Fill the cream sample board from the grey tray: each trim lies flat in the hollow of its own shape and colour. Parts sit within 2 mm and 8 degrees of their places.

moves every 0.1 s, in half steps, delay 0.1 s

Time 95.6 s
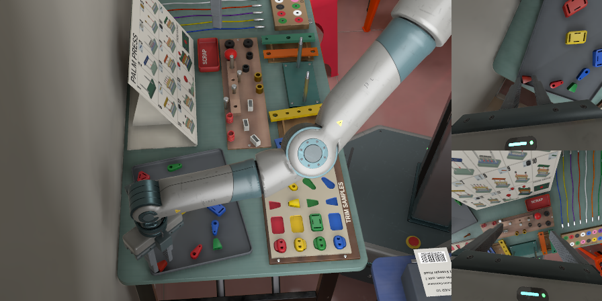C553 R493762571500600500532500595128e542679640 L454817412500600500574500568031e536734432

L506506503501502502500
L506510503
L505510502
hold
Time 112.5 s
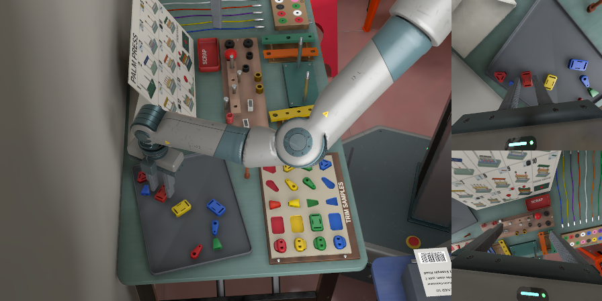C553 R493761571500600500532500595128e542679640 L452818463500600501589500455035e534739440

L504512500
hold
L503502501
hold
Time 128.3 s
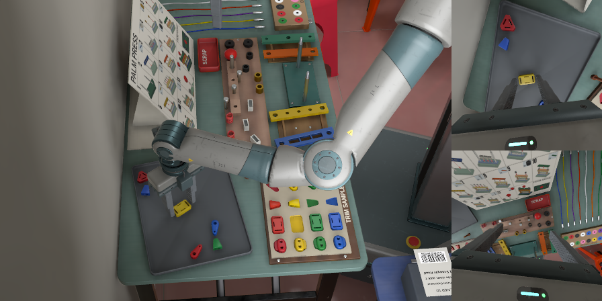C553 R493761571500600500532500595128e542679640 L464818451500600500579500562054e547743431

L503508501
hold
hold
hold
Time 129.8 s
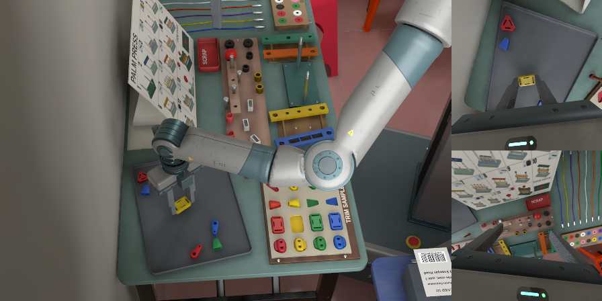C553 R493762571500600500532500595128e542679640 L465815451500600500578500562045e547743430

L574472488500472500500
L615484483500458500500
L640490476500448500500
L660494474502440499500e631506431
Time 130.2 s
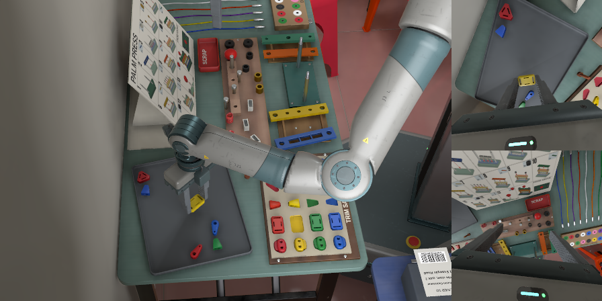C553 R493762571500600500532500595128e542679640 L476812449499600500567501574045e555742423

L667496474502438499500e639504437
L670498475501436497500e645504448
L669498473501436497500e650504456
L668500472501436497500e653506471
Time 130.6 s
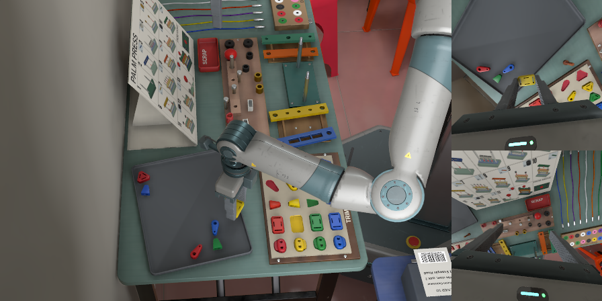C553 R494761571500600500532500595128e542679640 L502811445499600500539500592045e578743411

L663502472499438498500e655510486
L646508474499444498500
L623512478499454498500
L591516485499466498500
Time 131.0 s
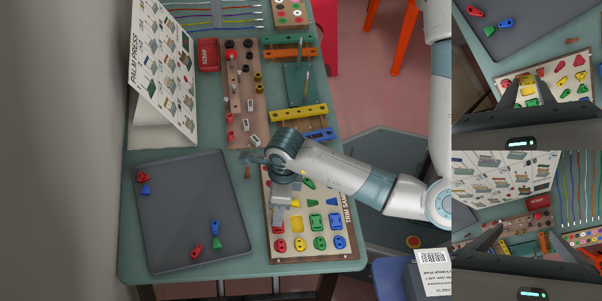C553 R494761571500600500532500595128e542679640 L527812441499600500507500600045e603744408

L560520489499478498500
L534520495
L517518497
L507512501500498500500
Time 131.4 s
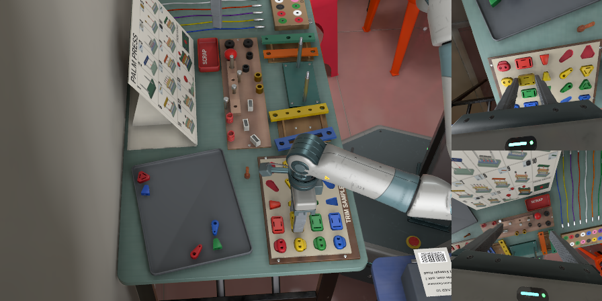C553 R493762571500600500532500595128e542679640 L536815439500600500495500600045e616745409

hold
hold
hold
L503504501
L503508501498498501500
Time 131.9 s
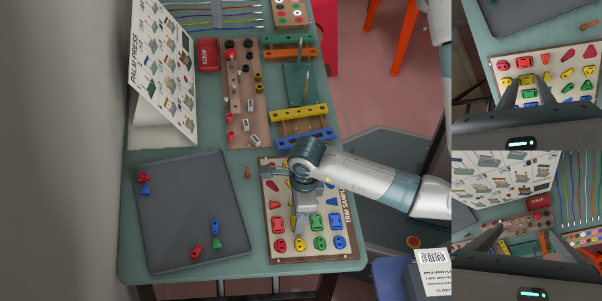C553 R493761571500600500532500595128e542679640 L536817439500600500494500600045e617746410

L503512501
L501512502
hold
L503504501501500502510
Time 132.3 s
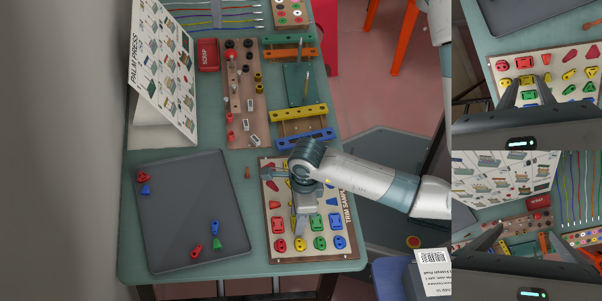C553 R493761571500600500532500595128e542679640 L536819439500600499493501600045e617747411

L503500501501500502505
hold
L503498501500500500500
hold
hold
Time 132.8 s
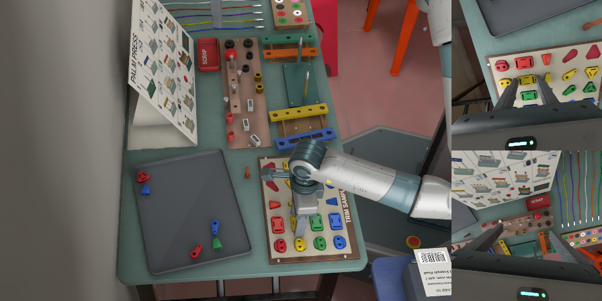C553 R493761571500600500532500595128e542679640 L537819439499600500493500600050e617747411

L501486502
L501472502
L497464499500498500500
L491464496500494500500
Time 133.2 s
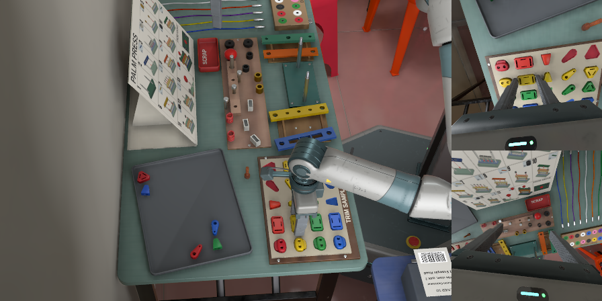C553 R493762571500600500532500595128e542679640 L536818439499600500493500600050e617746410

L461470488500480500500
L425478478500462500475
L384486465500442500500
L354492457500426500500
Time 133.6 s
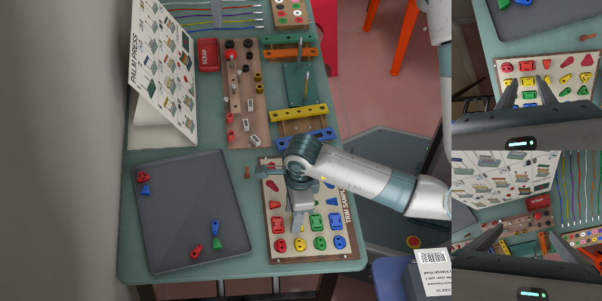C553 R494761571500600500532500595128e542679640 L531813438499600500484500599034e612747410

L336494450498418501500
L329496450498414501500
L331496449498414501500
L334498451498416501500
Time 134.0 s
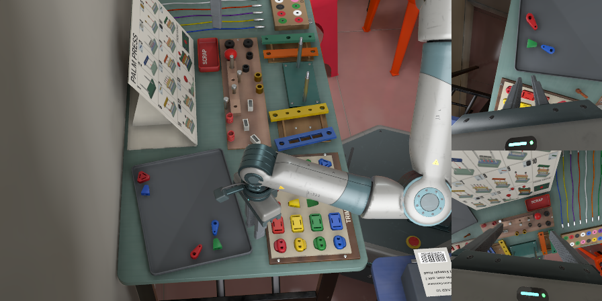C553 R493762571500600500532500595128e542679640 L507813430500600500445500584025e591752417

L353504455498424501500
L375508463498436501500
L411514472497454502500
L442516482498468504500
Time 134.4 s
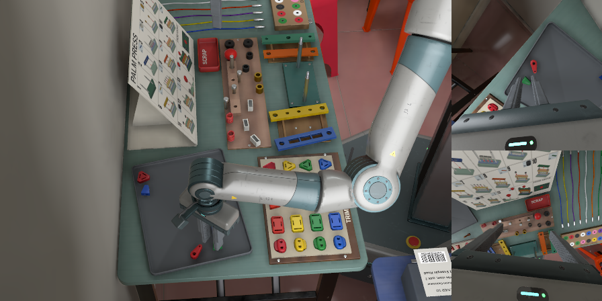C553 R493762571500600500532500595128e542679640 L482814423501600500415501553025e567753426

L470516492
L486514496
L496510498
hold
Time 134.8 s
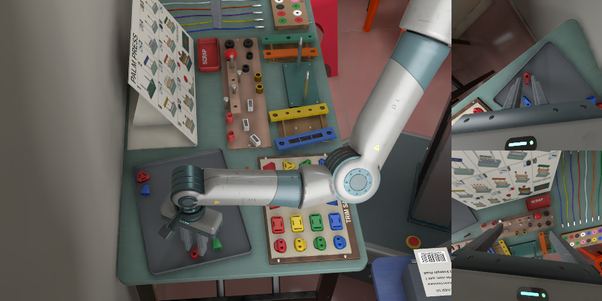C553 R493761571500600500532500595128e542679640 L475816420500600500409500541025e560752430

hold
hold
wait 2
L501504502500498500500
L501510502
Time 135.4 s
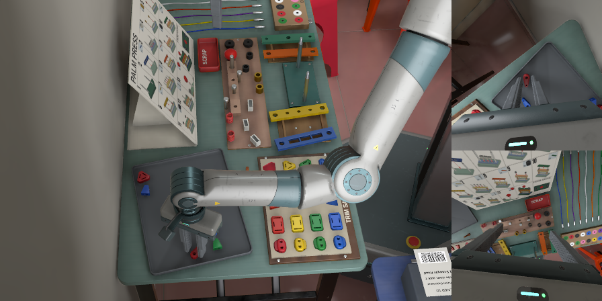C553 R493761571500600500532500595128e542679640 L474817420500600499409500541025e559752430

L501512502
L501510502
L503506501
hold
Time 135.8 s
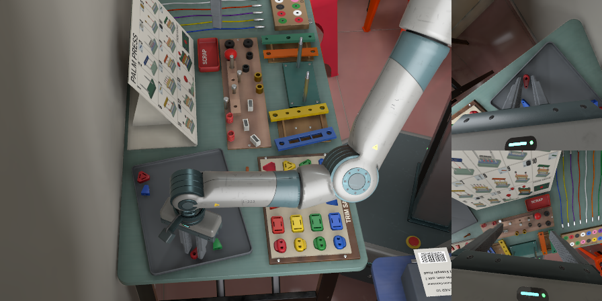C553 R493762571500600500532500595128e542679640 L474819420500600499408500540025e559753431

hold
hold
L501498502500500500489
hold
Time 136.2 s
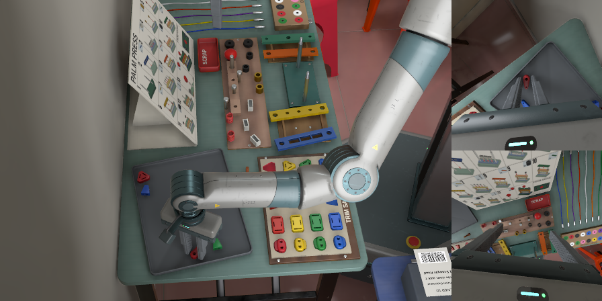C553 R493761571500600500532500595128e542679640 L474820420500600499408500540025e559753431

hold
hold
L504496502500500500496
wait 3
L503480501
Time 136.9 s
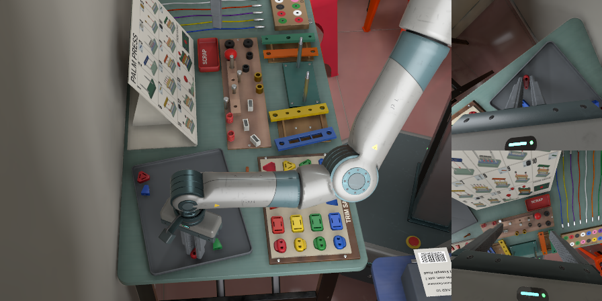C553 R493761571500600500532500595128e542679640 L474820420500600500408500540018e559753431

L503464501
L504452502500502500500
L508454507500506500500
L523462521500524500500
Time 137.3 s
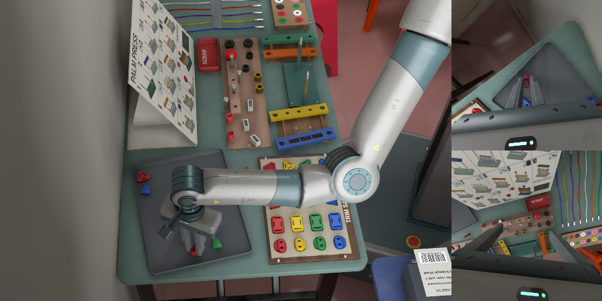C553 R493761571500600500532500595128e542679640 L474815420500600499408500540018e559752430

L542474541500546500500
L565484562502570499500
L582490580502588499500
L591494588502598499500
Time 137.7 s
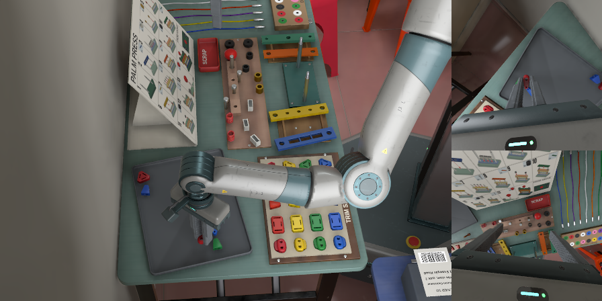C553 R493762571500600500532500595128e542679640 L481811427499600499422500562018e565752427

L597498594502604499500
L598498596501606497500
L598500596501608497500
L596500597501608497500
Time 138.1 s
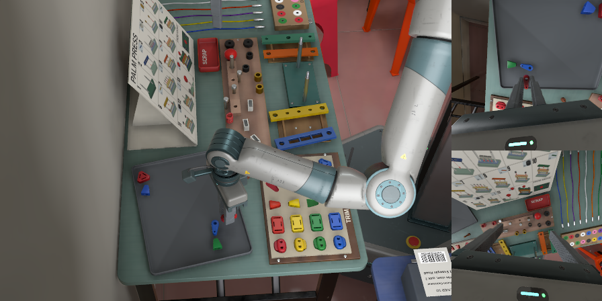C553 R493761571500600500532500595128e542679640 L495811441499600499467501595018e577752421

L596500597502608499500
L595500595503606498500
L593502592502602499500
L585508581502590499500
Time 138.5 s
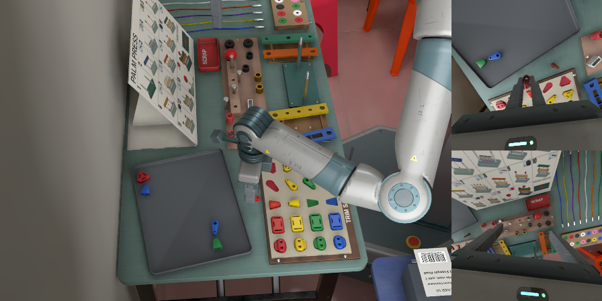C553 R493761571500600500532500595128e542679640 L510811456499600499525501597018e584748414

L572512570502578499500
L552516551502556499500
L535520533502538499500
L520520519
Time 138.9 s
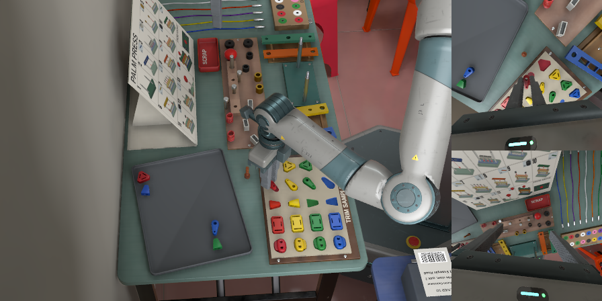C553 R493761571500600500532500595128e542679640 L521814467499600500562501579018e585745411

L512516509
L505510504500504500500
L504506502
hold
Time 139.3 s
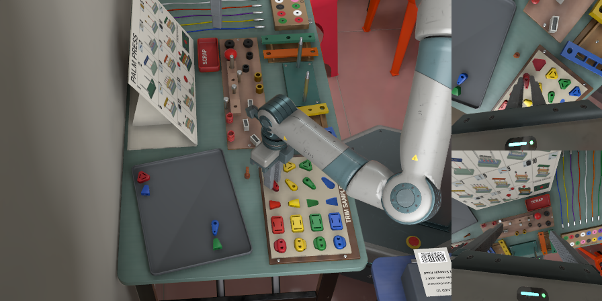C553 R493761571500600500532500595128e542679640 L522817468500600500567500575018e586746412

hold
hold
L500502500
L500508500
L500510500
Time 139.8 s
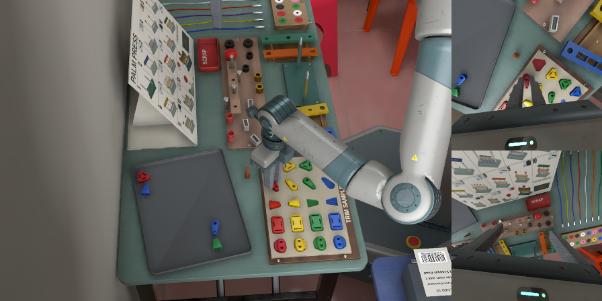C553 R493761571500600500532500595128e542679640 L522817468500600500567500574018e586746412

L503510501
L503506501
L503504501500500500510
L501500502500500500505
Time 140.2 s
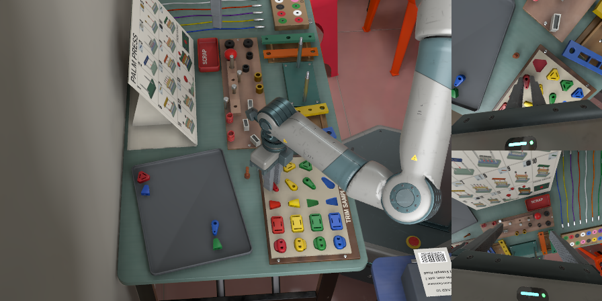C553 R493761571500600500532500595128e542679640 L522819468500600500567500574018e586747412

hold
hold
L503498501
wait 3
L503476501
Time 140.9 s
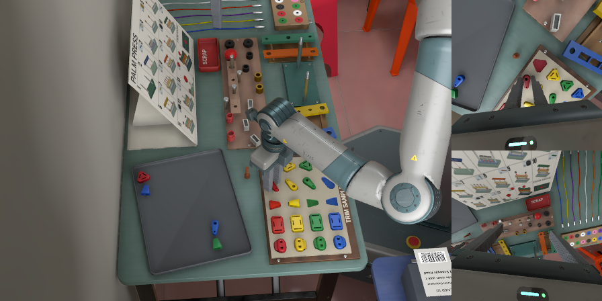C553 R493761571500600500532500595128e542679640 L522819468500600500567500574023e586747412

L503454501e493490492
L498440501
L493442499500498500500
L468454500500492500500
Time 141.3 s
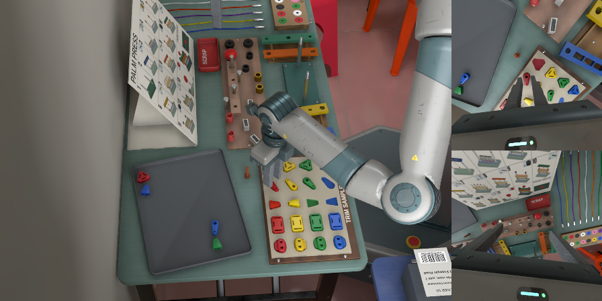C553 R493761571500600500532500595128e542679640 L522813468500600500567500574023e586745411

L437466499500484500510
L397480496500474500500
L365488496500466500500
L341494496500460500500
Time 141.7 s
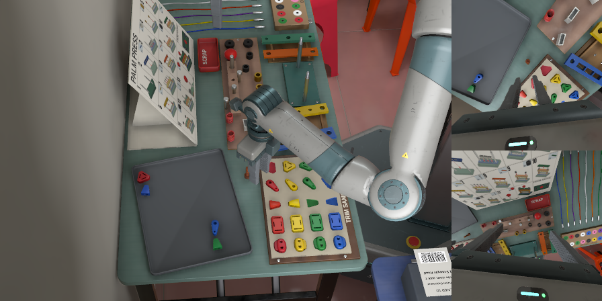C553 R493761571500600500532500595128e542679640 L511808468500600500560500580033e579745413

L332494496500458500500
L330496495499458503500
L329496494499458503500
L329496494499458503500
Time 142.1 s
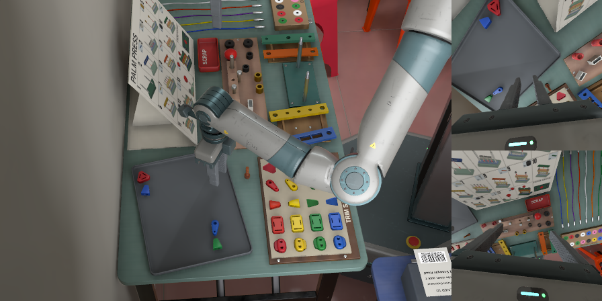C553 R493762571500600500532500595128e542679640 L484808467501600501540499592033e561749425

L331496494499458503500
L339500495498460504500
L355508495498464504500
L382516495498470504500
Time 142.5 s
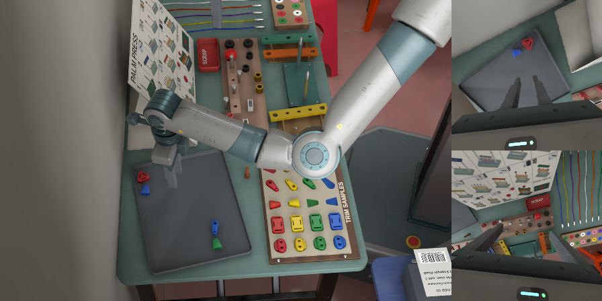C553 R493762571500600500532500595128e542679640 L457808466501600501518499598033e542747440

L413526496497478502500
L446532498497486502500
L472534500
L490532499499496503500
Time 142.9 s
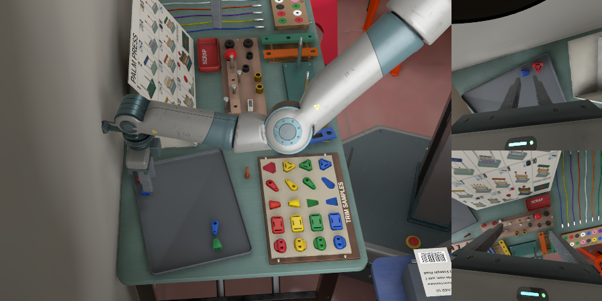C553 R493762571500600500532500595128e542679640 L443813465501600500506500600033e528741453

L497526499
L500516500
L503508501
hold
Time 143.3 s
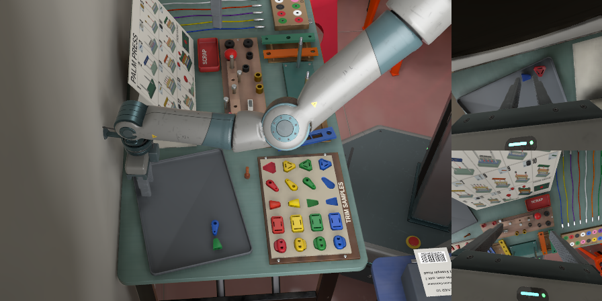C553 R493761571500600500532500595128e542679640 L442817465500600500505500600033e527741456

hold
L503498501
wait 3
L503502501
L503508501
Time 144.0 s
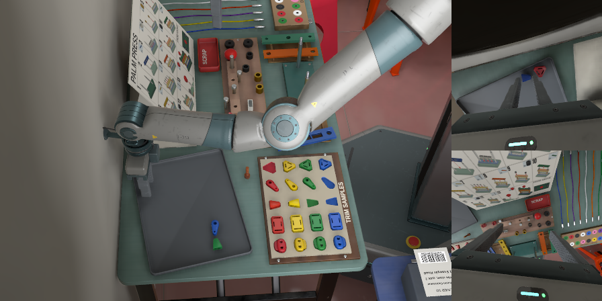C553 R493762571500600500532500595128e542679640 L442817465500600500505500600033e527742456

L503510501
L503510501
hold
L504502502
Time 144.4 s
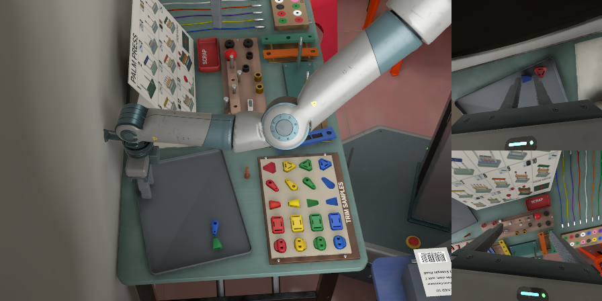C553 R493762571500600500532500595128e542679640 L442819465500600500505500600033e527742457

hold
L505498502500502500489
hold
hold
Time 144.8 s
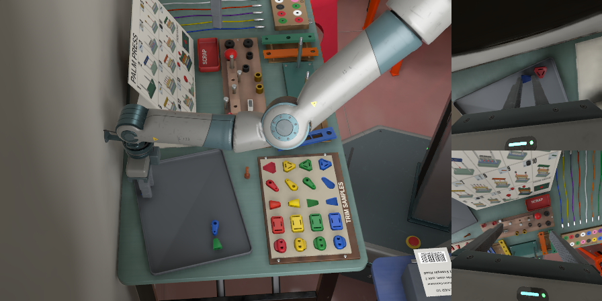C553 R493761571500600500532500595128e542679640 L442820465500600500505500600025e527742457

L503496501
L503496501500500500496
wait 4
L504496502
hold
hold
hold
L503478501
L503462501
